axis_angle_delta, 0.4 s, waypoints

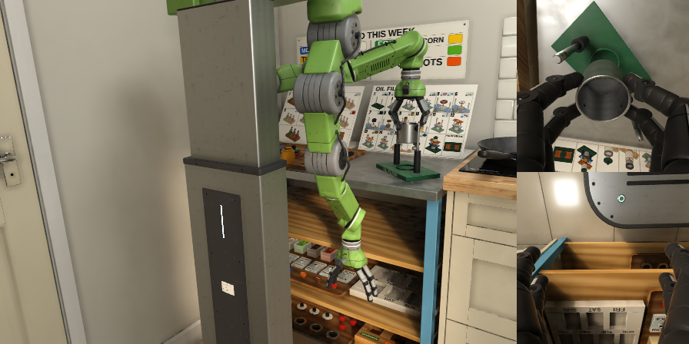R 211 -181 514, 0 0 -100, 0 100 0, 126, tips 18 -74 147, 18 74 147, -18 74 147, -18 -74 147. L 451 -267 1022, -1 0 -100, -15 99 0, 40, tips 19 28 146, 18 -28 146, -18 -27 146, -18 28 146. Base. Camera -904 -747 1247, 74 62 -25, 63 -77 -6

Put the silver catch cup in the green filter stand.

right position: 0.0 0.1 0.0; rotation: -0.91 -0.35 -0.24 0.1
left position: 0.1 0.2 -7.1; rotation: -0.90 -0.25 0.35 0.6; gripper: 2.5; thumb: 0.0 -1.2 -0.3; index: 0.0 1.7 -0.5; middle: 0.0 1.7 -0.5; ring: 0.0 -1.7 -0.5
base: 0.0 0.0 0.0
